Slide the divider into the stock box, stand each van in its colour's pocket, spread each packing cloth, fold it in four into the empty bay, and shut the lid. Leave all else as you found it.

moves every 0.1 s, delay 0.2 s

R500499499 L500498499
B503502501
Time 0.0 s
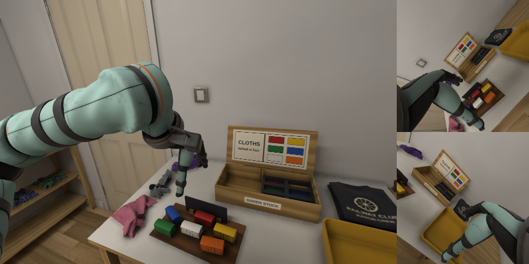C521 R571554300500600500544500590081t513490603i518589604m503590605e612520224 L492555328500600500456500410081t513510603i518411604m503410605e411533314 E526513

B512506502
B524512504
L499502505 B534517506
B543521507
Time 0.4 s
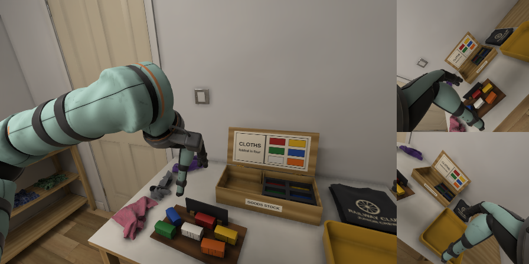C521 R572554301500600501544499590081t513490603i518589604m503590605e613521226 L493554329500600501456501410081t513510603i518411604m503410605e411534316 E526513

B550525508
B554528509
B554528510
B552527510
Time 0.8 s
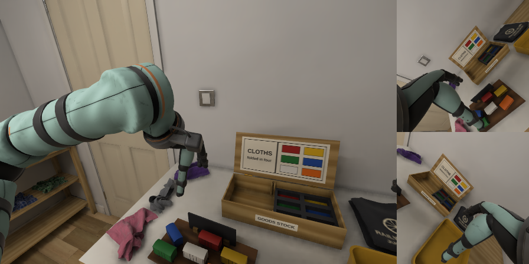C521 R572555301500600500544500590081t513490603i518589604m503590605e612520221 L493555329500600500456500410081t513510603i518411604m503410605e411534311 E526513

B549525509
B543521507
B534516506
R501498495 B523512504
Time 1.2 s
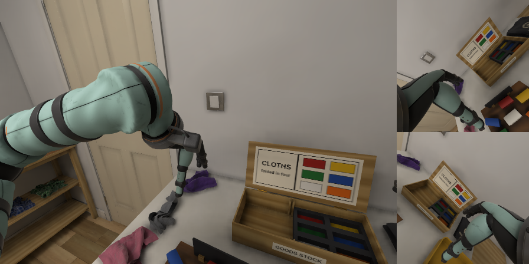C521 R571554300500600500544500590081t513490603i518589604m503590605e613520220 L492555328500600500456500410081t513510603i518411604m503410605e411533310 E526513

B512506502
hold
hold
hold
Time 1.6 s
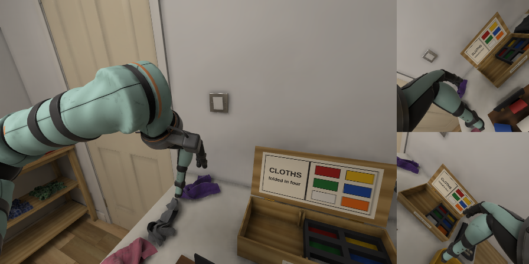C522 R571554299500600500544500590081t513490603i518589604m503590605e613520222 L492555327500600500456500410081t513510603i518411604m503410605e411533312 E526513

R501500502
hold
hold
hold
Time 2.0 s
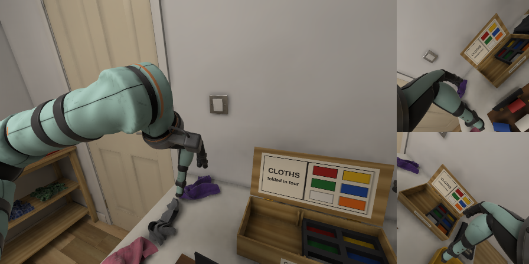C521 R571554300500600500544500590081t513490603i518589604m503590605e612520225 L492555328500600500456500410081t513510603i518411604m503410605e411533315 E526513

hold
hold
hold
E491510
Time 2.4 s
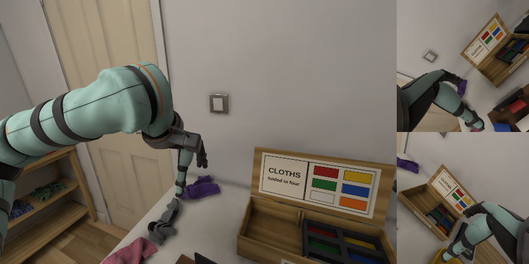C521 R571554300500600500544500590081t513490603i518589604m503590605e612520225 L492555328500600500456500410081t513510603i518411604m503410605e411533314 E526513

E470535
E445564
E428584
E428582
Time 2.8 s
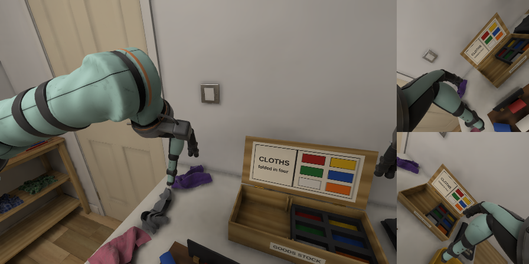C526 R566552305500600500538500593081t513490603i518589604m503590605e612518233 L485553328500600500463500407081t513510603i518411604m503410605e405531308 E522518

E448560
hold
hold
hold
